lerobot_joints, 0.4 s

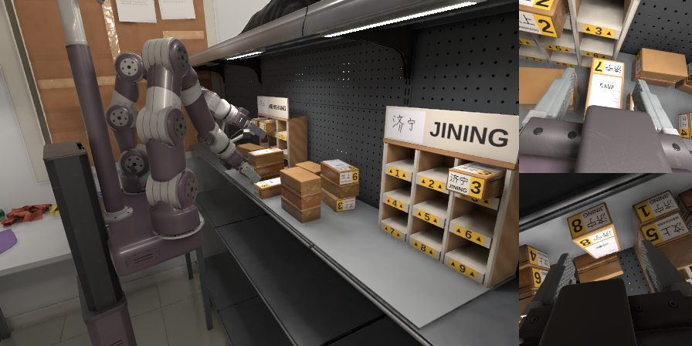R joints -39 0 9 140 -97 25 -36, 387 -45 98, 67 0 -75, 20 96 18, 91. L joints -21 -7 15 117 -81 10 87, 497 58 213, 79 -13 -60, -16 -99 -1, 79. Torso joints 799. Base. Camera -146 -903 423, 53 79 -31, 82 -57 -6
{"right_j1.pos": -38.9, "right_j2.pos": 0.0, "right_j3.pos": 8.6, "right_j4.pos": 139.7, "right_j5.pos": -96.6, "right_j6.pos": 24.8, "right_j7.pos": -35.9, "right_grip.pos": 97, "left_j1.pos": -21.5, "left_j2.pos": -6.8, "left_j3.pos": 15.2, "left_j4.pos": 117.1, "left_j5.pos": -80.6, "left_j6.pos": 10.0, "left_j7.pos": 87.5, "left_grip.pos": 84, "t1.pos": 798.6, "forward.pos": 0.0, "left.pos": 0.0, "turn_left.pos": 0.0}

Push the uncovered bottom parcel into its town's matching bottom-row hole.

{"right_j1.pos": -41.5, "right_j2.pos": 5.1, "right_j3.pos": 10.7, "right_j4.pos": 139.2, "right_j5.pos": -97.2, "right_j6.pos": 30.3, "right_j7.pos": -39.9, "right_grip.pos": 97, "left_j1.pos": -21.5, "left_j2.pos": -6.9, "left_j3.pos": 15.3, "left_j4.pos": 117.1, "left_j5.pos": -80.7, "left_j6.pos": 10.0, "left_j7.pos": 87.5, "left_grip.pos": 84, "t1.pos": 798.7, "forward.pos": 0.1, "left.pos": 0.1, "turn_left.pos": 0.0}
